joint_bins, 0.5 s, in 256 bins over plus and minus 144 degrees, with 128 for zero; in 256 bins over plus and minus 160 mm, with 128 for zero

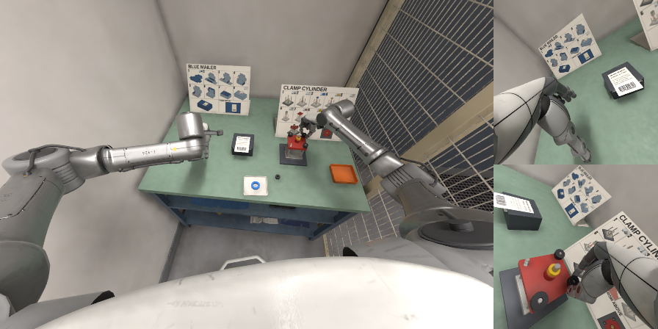R joints 29 48 -26 84 55 -57 -1, 706 -415 139, -1 -2 -100, 93 37 -1, 8, tips 16 34 134, 17 70 135, 7 48 71, -10 44 63. L joints 59 42 -77 111 29 -79 88, 642 81 209, 0 0 -100, -100 0 0, 104, tips 9 10 133, 25 -112 135, 6 -113 135, -11 -113 131. Torso joints 867. Base. Camera 127 -13 755, 57 -9 -82, -16 -99 0

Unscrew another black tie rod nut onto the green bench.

134 129 127 119 147 122 98 24 127 114 132 126 143 132 128 128 130 128 127 130 128 128 128 128 128 128 128 255 128 128 128 128 128 128 128 128 128 128 128 128 128 128 128 128
